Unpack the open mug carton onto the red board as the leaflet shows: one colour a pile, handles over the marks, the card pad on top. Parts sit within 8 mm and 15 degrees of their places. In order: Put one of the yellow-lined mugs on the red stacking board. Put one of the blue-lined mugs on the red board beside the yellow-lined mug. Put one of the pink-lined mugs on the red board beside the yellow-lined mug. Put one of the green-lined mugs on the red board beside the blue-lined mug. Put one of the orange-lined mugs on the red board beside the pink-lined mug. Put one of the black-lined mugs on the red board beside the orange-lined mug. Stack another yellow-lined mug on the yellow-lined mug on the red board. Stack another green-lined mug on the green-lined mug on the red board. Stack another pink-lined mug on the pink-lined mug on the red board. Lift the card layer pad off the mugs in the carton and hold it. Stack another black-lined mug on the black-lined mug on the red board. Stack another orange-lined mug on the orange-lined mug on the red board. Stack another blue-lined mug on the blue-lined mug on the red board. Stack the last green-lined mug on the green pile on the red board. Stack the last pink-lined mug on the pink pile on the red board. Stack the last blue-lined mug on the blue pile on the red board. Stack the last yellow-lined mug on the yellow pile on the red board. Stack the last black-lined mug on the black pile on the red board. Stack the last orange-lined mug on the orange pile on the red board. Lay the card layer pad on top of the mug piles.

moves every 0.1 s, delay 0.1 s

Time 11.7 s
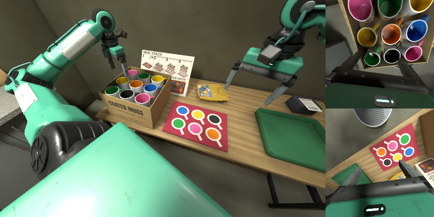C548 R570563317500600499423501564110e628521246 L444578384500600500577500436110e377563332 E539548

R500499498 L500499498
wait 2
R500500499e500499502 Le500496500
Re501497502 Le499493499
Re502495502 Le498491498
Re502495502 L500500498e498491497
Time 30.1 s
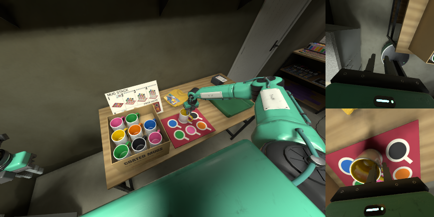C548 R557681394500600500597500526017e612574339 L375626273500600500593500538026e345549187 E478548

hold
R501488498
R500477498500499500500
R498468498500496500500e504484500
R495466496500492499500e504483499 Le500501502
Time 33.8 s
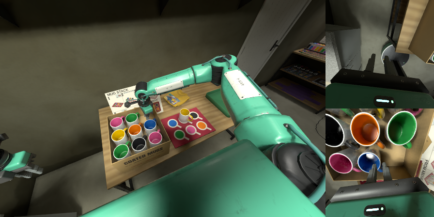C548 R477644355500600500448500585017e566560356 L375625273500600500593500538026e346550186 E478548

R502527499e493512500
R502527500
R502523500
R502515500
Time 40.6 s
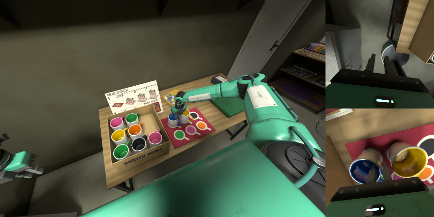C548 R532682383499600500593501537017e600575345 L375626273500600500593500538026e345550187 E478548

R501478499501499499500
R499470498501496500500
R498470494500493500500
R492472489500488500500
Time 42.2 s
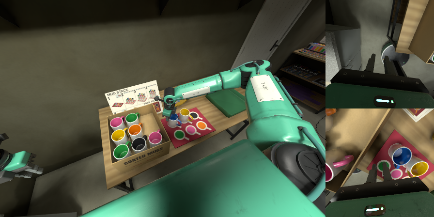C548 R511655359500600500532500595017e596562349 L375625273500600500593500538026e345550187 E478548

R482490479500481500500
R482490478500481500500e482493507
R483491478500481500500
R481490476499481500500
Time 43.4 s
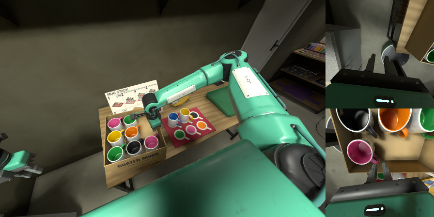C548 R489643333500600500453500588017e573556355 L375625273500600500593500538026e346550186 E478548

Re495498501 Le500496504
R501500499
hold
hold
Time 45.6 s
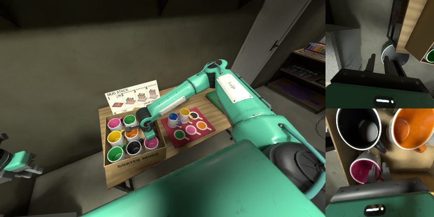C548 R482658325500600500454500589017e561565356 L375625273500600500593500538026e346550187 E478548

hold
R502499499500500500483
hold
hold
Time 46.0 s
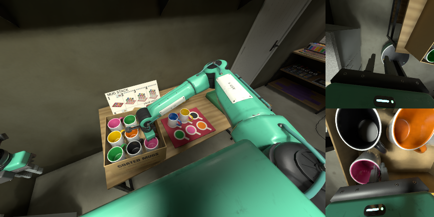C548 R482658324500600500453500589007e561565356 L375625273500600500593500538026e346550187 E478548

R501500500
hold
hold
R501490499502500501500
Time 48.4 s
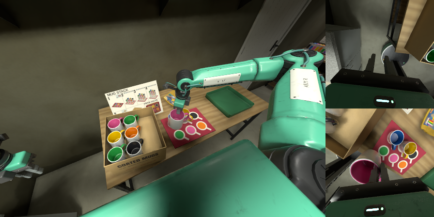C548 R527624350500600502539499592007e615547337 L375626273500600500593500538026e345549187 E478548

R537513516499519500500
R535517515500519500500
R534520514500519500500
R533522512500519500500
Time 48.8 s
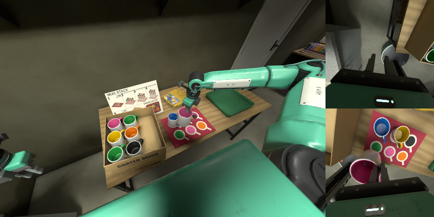C548 R542631357500600501563499577007e627552329 L375625273500600500593500538026e345550187 E478548

R532524512500519500500
R532524512500519500500e511506488
R532523512500519500500e510503489
R531522512500519500500
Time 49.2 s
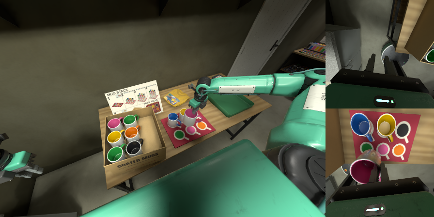C548 R556642362501600501582499557007e633556322 L375625273500600500593500538026e345550187 E478548

R529521510500518500500
R525517508500515501500
R518512506500510501500
R510506502500505500500
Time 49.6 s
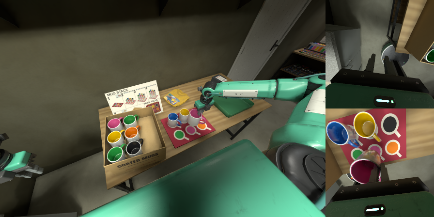C548 R567651367501600501594499535007e637558318 L375625273500600500593500538026e345549187 E478548

hold
hold
hold
hold
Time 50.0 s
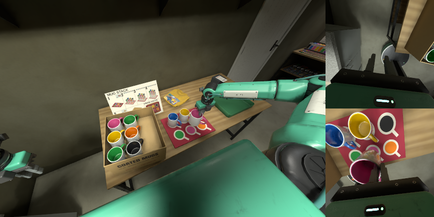C548 R569652367501600501595498533007e637559317 L375626273500600500593500538026e345549187 E478548

hold
R499497499
R498497499
hold
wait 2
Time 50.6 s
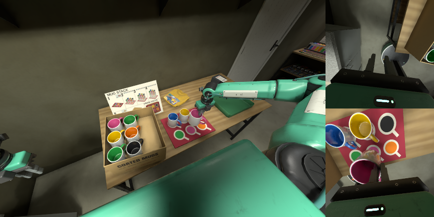C548 R568652367501600501595498533007e637559318 L375625273500600500593500538026e345549187 E478548

R501508498499501502500
R501520497
R501533497
R500540497500501501500
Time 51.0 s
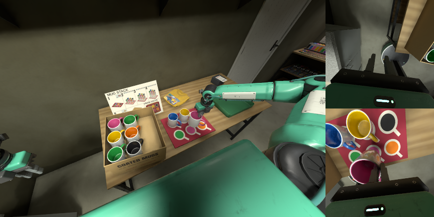C548 R569658367500600500595500532007e636560318 L375625273500600500593500538026e345549187 E478548

R500541498e487508515
R500536498
R500526499
R501518498
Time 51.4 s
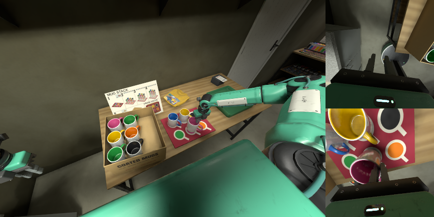C548 R569675366500600500595500531007e631564324 L375625273500600500593500538026e345549187 E478548

R501511499
R500508498500501500510
R499504499
R500501499500500500500
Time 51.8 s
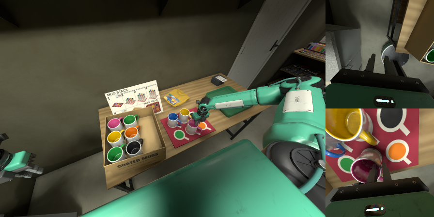C548 R569680366500600500595500530017e629566326 L375625273500600500593500538026e345550187 E478548

hold
hold
hold
R501489499
R500477499
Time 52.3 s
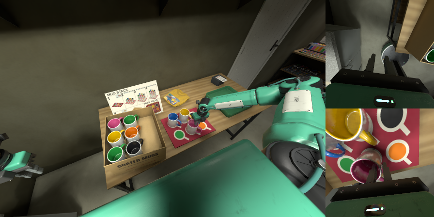C548 R569680366500600500595500530017e629566326 L375625273500600500593500538026e345549187 E478548

R496468499500497500500
R490464498500493500500
R478466498500488500500e495489506
R465470498500483500500
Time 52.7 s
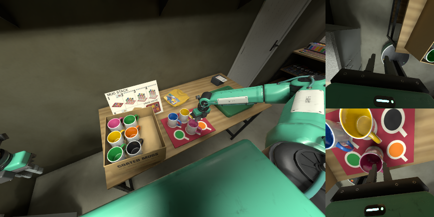C548 R566667366500600500593500537017e632563323 L375625273500600500593500538026e345550187 E478548

R457475499500481499500
R454479498500481499500
R453481498500481500500
R454482497500481501500
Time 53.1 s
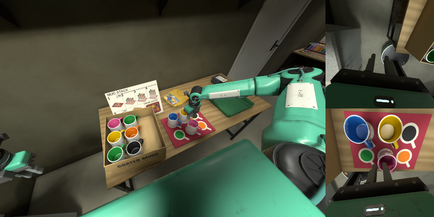C548 R548657366500600500580500561017e625560331 L375626273500600500593500538026e345549187 E478548

R454482497500481500500e467493524
R454482498500481500500e465491524
R453483498500481500500e463492523
R453484497500481500500e462494521
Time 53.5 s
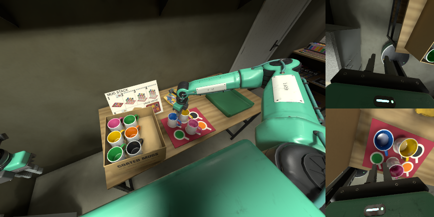C548 R528649366500600500559500580017e611557341 L375625273500600500593500538026e345549187 E478548

R452485498500481500500e460495520
R452487498500481500500e456496519
R452490498500481500500e455497517
R452492498500481501500e456499514
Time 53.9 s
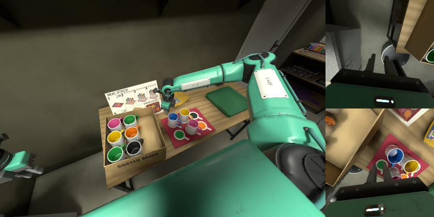C548 R507644365501600500534500594017e595555349 L375626273500600500593500538026e345550187 E478548

R452493498500481501500e456501512
R452494497500481500500e454500510
R452497497500481500500
R452500498500481500500
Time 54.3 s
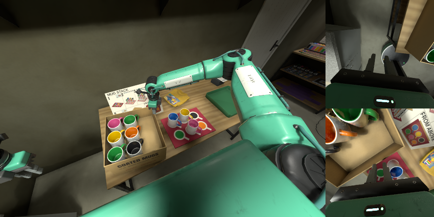C548 R487641365501600499507501600017e575553354 L375625273500600500593500538026e345549186 E478548

R451499498500481501500
R451500498500482501500
R452501498501482501500
R453500498501481501500
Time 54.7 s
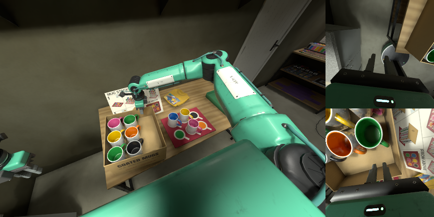C548 R465641364501600499479501598017e556556356 L375625273500600500593500538026e346550186 E478548

R455500498500482500500
R459500498500484500500
R467500498501487501500
R478499499501490501500e475502493
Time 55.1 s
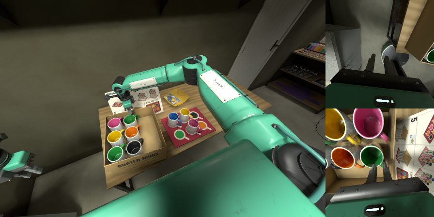C548 R448642364501600499457501590017e537559353 L376625273500600500593500538026e346550186 E478548

R490499499 Le499495503
hold
hold
R501497500
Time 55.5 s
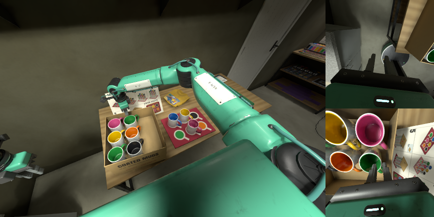C548 R442643363500600500449500586017e530561352 L376626273500600500593500538026e346550187 E478548

hold
hold
R502499500
R503499500
hold
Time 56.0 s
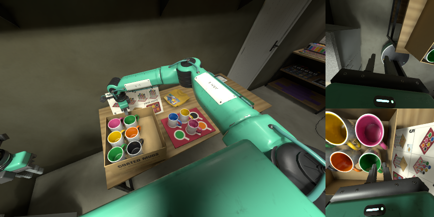C548 R442643364500600500450500586017e531561352 L376626273500600500593500538026e346550187 E478548

hold
hold
R501510500
R501521501500499500500
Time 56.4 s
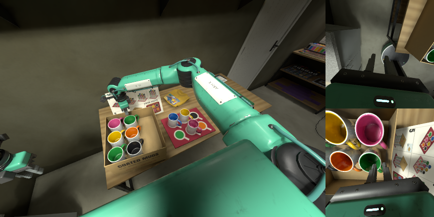C548 R442643364500600500450500586017e531561352 L376626273500600500593500538026e346550187 E478548

R502529501
R501529500
R501524499
R501516499
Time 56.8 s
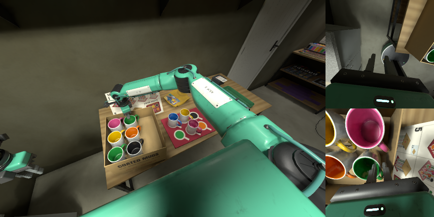C548 R442656364501600500449501586017e529568351 L376626273500600500593500538026e346550186 E478548

R502507499
hold
hold
R501499500500500500483
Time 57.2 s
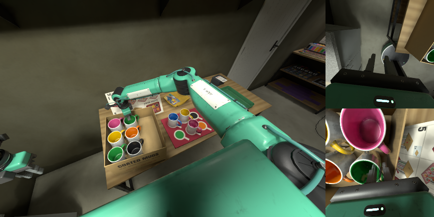C548 R442659364500600500449500586017e528570350 L376626273500600500593500538026e346550187 E478548

hold
hold
hold
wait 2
R501490499501501501500
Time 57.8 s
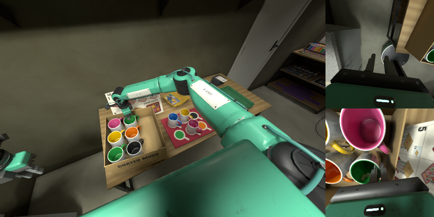C548 R442659364501600499449501586006e528571350 L376626273500600500593500538026e346550187 E478548

R501479499
R502465500500500501500e505478503
R502455499
R502447499
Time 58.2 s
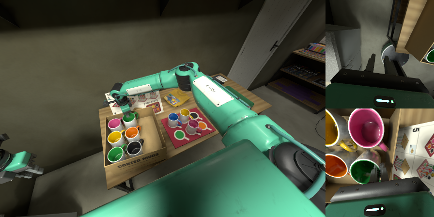C548 R442649364499600500449499586006e530566351 L376626273500600500593500538026e346550186 E478548

R503447498
R508454499500505500500
R516464499500510500500
R531474498500514500500
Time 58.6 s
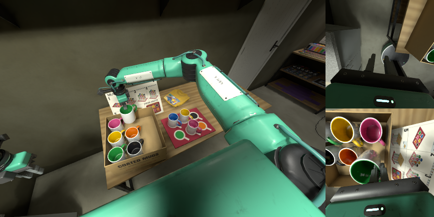C548 R443631364499600500452499588006e534554353 L376626273500600500593500538026e346550187 E478548

R544482497500517500500
R551490497499519500500
R553495497499520500500
R553498496499520499500e545493500
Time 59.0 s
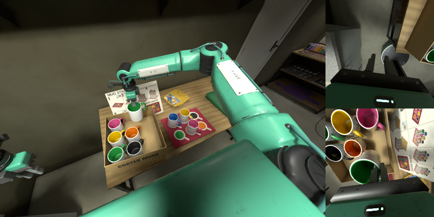C548 R462623363499600501477499597006e550548355 L376626273500600500593500538026e346550187 E478548

R553499496499520499500e547492497
R553498496500520500500
R554498496500520500500
R554499496499520500500
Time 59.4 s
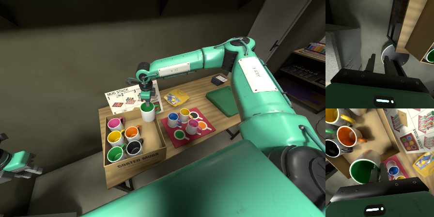C548 R483622362499600502507499600006e571544354 L375625273500600500593500538026e346550186 E478548

R554500497499520500500
R553499497499519500500e548499485
R553499496499519499500e546499483
R553501496500520499500e544504481
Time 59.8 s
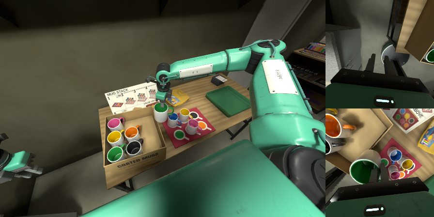C548 R505622360499600501535499594006e593544349 L375625273500600500593500538026e345550186 E478548

R552505496500520500500e545507478
R549513496499520500500e541510478
R546521497499519500500e535512479
R540531497499519500500e526515483
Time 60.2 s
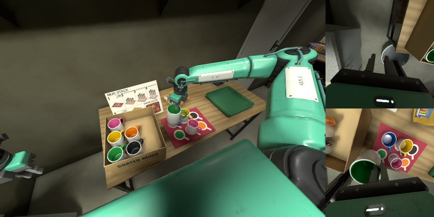C548 R526627359500600501561499579006e612547340 L375626273500600500593500538026e345550187 E478548

R533537498500519500500
R527539498500519500500
R522538498500517500500
R517530498500514500500
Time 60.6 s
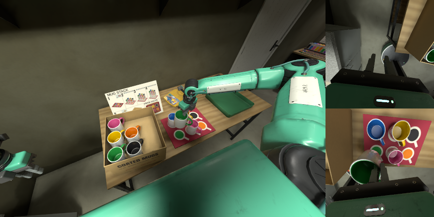C548 R540643359500600501581499559006e622554333 L375626273500600500593500538026e345550187 E478548

R512520498500510501500
R506509498
R502502498
hold
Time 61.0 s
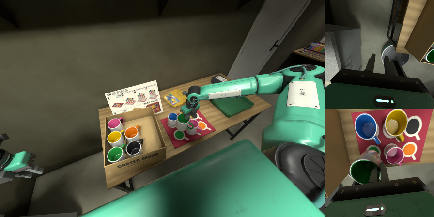C548 R544651358500600501587499549006e624558331 L375626273500600500593500538026e345550187 E478548

R500498498499500500500
hold
hold
hold
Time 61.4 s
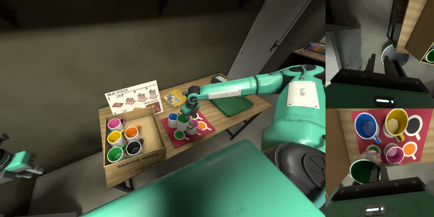C548 R544651358500600501587499549006e624558331 L375626273500600500593500538026e345550187 E478548

hold
R500498499
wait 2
R500509498500500501500
R499521497e492505507
R500534496e487509510
R499540498
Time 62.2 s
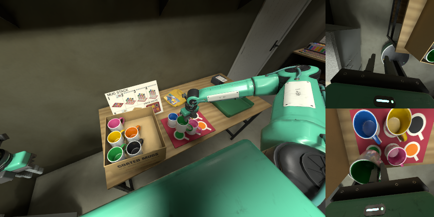C548 R543656358500600500587500549006e623559333 L375626273500600500593500538026e345550187 E478548

R500543498
R500539498
R501529498
R500519499
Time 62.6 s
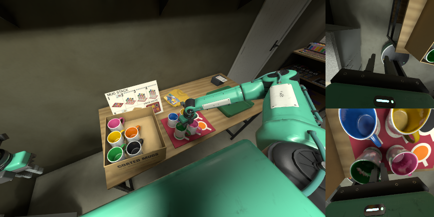C548 R543676357500600500587500549006e617566336 L375626273500600500593500538026e345550186 E478548

R500512499
R500509499500501500511
R501504499
R501500499
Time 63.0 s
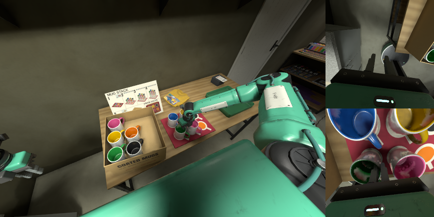C548 R543681357500600501587499549017e615569338 L375626273500600500593500538026e345550187 E478548

R501500499
Re498498502
hold
hold
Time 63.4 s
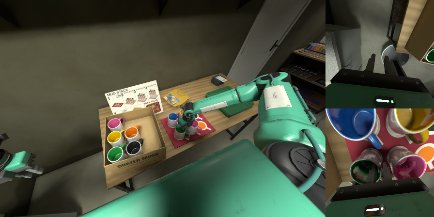C548 R543681357500600501587500549017e614569338 L375626273500600500593500538026e345550187 E478548

hold
R500488499
R500477499499499501500
R498468498499496501500
